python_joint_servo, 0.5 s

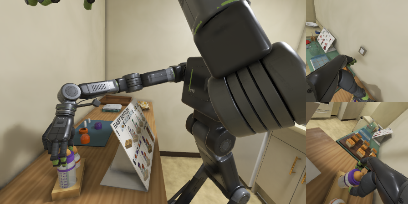R joints 75 1 -75 33 100 -63 -58, 599 38 966, 0 0 -100, 16 99 0, 60, tips 15 9 124, 24 84 126, 6 84 125, -10 40 66, -22 39 59. L joints 87 35 -35 102 49 -103 108, 546 190 1405, 54 -61 -58, -69 -71 12, 96, tips 15 12 123, 21 -106 124, 4 -106 125, -13 -107 122, -28 -104 102. Torso joints 391. Base. Camera 474 530 1300, -33 -91 -26, -94 32 9
right.servo_j([1.312, 0.017, -1.308, 0.584, 1.753, -1.104, -1.018])
right.gripper.move(0.060)
right.move_thumb(0.015, 0.009, 0.124)
right.move_index(0.024, 0.084, 0.126)
right.move_middle(0.006, 0.084, 0.125)
right.move_ring(-0.010, 0.040, 0.066)
right.move_little(-0.022, 0.039, 0.059)
left.servo_j([1.526, 0.616, -0.605, 1.783, 0.852, -1.806, 1.876])
left.gripper.move(0.096)
left.move_thumb(0.015, 0.012, 0.123)
left.move_index(0.021, -0.106, 0.124)
left.move_middle(0.004, -0.106, 0.125)
left.move_ring(-0.013, -0.107, 0.122)
left.move_little(-0.028, -0.104, 0.102)
torso.move(0.391)
base.move(0.000, 0.000, 0.000)

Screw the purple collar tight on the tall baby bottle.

right.servo_j([1.306, 0.033, -1.312, 0.619, 1.743, -1.082, -0.984])
right.gripper.move(0.036)
right.move_thumb(0.015, 0.022, 0.124)
right.move_index(0.024, 0.071, 0.126)
right.move_middle(0.006, 0.071, 0.125)
right.move_little(-0.021, 0.039, 0.059)
